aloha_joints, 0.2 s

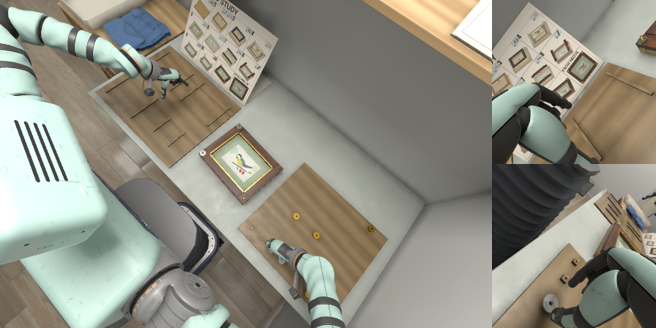R joints 26 101 -55 119 144 -49 -79, 297 -344 55, 0 0 -100, 2 100 0, 19, tips 13 17 104, 13 61 105, 6 36 62. L joints 80 94 -86 130 69 -54 77, 449 287 160, 0 0 -100, -98 18 0, 60, tips 13 10 103, 13 -89 104, 5 -36 62. Torso joints 250. Base. Camera 183 -228 871, 31 18 -93, 68 -73 8
[1.401, 1.641, -1.502, 2.265, 1.208, -0.937, 1.336, 0.75, 0.013, 0.010, 0.103, 0.013, -0.089, 0.104, 0.005, -0.036, 0.062, 0.461, 1.763, -0.961, 2.070, 2.520, -0.860, -1.373, 0.24, 0.013, 0.017, 0.104, 0.013, 0.061, 0.105, 0.006, 0.036, 0.062, 0.250, 0.000, 0.000, 0.000]

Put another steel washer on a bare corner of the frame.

[1.401, 1.641, -1.502, 2.266, 1.208, -0.937, 1.336, 0.75, 0.014, 0.010, 0.104, 0.013, -0.089, 0.103, 0.005, -0.036, 0.063, 0.445, 1.718, -0.974, 2.044, 2.475, -0.839, -1.379, 0.24, 0.013, 0.017, 0.104, 0.013, 0.061, 0.105, 0.006, 0.036, 0.063, 0.250, 0.000, 0.000, 0.000]
